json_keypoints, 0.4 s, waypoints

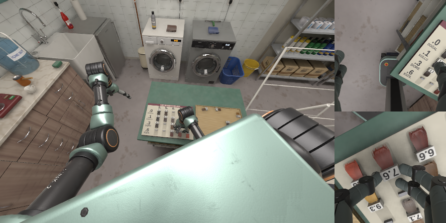R 338 -235 51, -4 4 -100, 79 61 0, 20, tips 0 -20 145, 12 20 147, -12 15 146. L 614 92 251, 0 0 -100, 0 -100 0, 126, tips 0 75 145, 12 -74 147, -12 -74 147. Base. Head -24 60. Camera 114 -27 830, 45 -20 -87, -41 -91 0
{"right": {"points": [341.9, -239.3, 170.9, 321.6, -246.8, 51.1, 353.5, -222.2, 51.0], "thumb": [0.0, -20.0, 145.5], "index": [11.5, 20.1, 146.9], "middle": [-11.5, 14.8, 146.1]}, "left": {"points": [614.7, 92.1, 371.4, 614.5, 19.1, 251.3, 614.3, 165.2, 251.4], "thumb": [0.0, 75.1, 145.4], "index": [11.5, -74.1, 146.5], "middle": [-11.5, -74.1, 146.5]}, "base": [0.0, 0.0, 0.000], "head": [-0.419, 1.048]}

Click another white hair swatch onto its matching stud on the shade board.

{"right": {"points": [343.5, -242.0, 155.4, 328.4, -243.6, 35.6, 348.5, -228.0, 35.6], "thumb": [0.0, -16.7, 144.5], "index": [11.5, 15.4, 146.2], "middle": [-11.5, 15.8, 146.1]}, "left": {"points": [615.2, 91.5, 371.3, 615.0, 18.6, 251.2, 614.8, 164.7, 251.3]}, "base": [-0.1, 0.0, 0.000]}
